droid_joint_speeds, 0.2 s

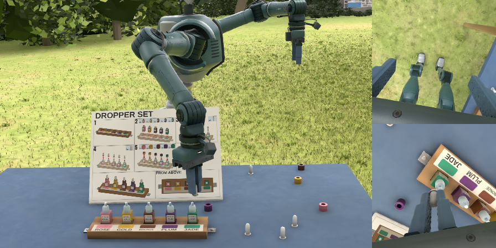R joints 68 113 -111 69 -63 56 -14, 86 -738 117, 1 0 -100, -65 -76 0, 10. L joints 108 23 -94 91 -73 92 -112, 460 62 351, 0 0 -100, 0 -100 0, 110. Torso joints 476. Base. Camera 187 -1943 612, -9 96 -25, 100 8 -4

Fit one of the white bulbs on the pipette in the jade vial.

[0.08, -0.03, -0.17, -0.18, 0.14, -0.03, -0.20, 1.00, 0.00, 0.00, 0.00, 0.00, 0.00, 0.00, 0.00, 0.00, 0.000, 0.000, 0.000, 0.00]
